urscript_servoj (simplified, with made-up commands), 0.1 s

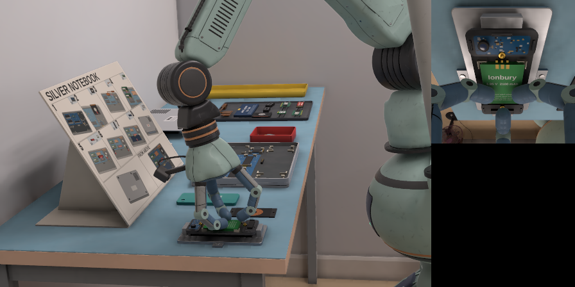R joints -48 31 106 3 48 157, 232 353 24, -26 -4 -96, -35 -93 13, 23, tips 0 -19 132, 17 10 132, -17 10 133. Torso joints 209. Base. Camera -124 1361 435, 34 -91 -24, -94 -34 -5
servoj([-0.8363, 0.5469, 1.8464, 0.0525, 0.8396, 2.7483])
rq_move(214)
set_thumb([0.000, -0.019, 0.132])
set_index([0.017, 0.010, 0.132])
set_middle([-0.017, 0.010, 0.133])
set_torso([0.209])
set_base([0.000, 0.000, 0.0000])

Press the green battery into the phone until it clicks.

servoj([-0.8338, 0.5651, 1.8424, 0.0538, 0.8298, 2.7449])
rq_move(212)
set_index([0.018, 0.009, 0.133])
set_base([0.000, 0.000, -0.0001])
